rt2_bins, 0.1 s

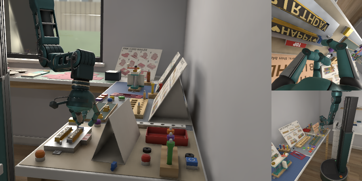R 229 -313 47, 13 39 -91, 37 83 41, 34, tips 0 29 107, 21 12 152, -20 12 153. Base. Camera 113 -1259 372, 31 93 -20, 95 -30 4

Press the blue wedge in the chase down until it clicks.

0 129 129 126 128 128 128 196 128 128 128 128 128 128 128 128 128 128 128 128
